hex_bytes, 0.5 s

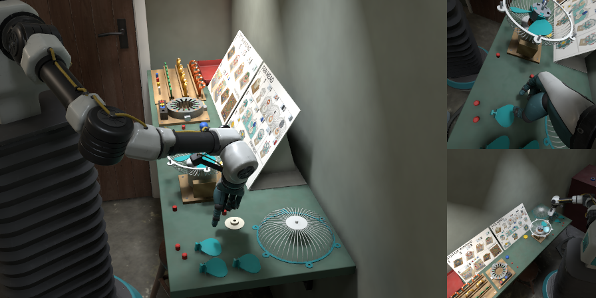R -27 780 989, -26 93 -26, 4 28 96, 17, tips 15 25 124, 15 70 126, 6 43 74, -10 40 66, -22 39 59. Base. Camera 848, 0 50 87, 100 1 0

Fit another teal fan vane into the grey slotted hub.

8BA661A0C7F484F521D32800800800800800800800800800800800800800800800800800800
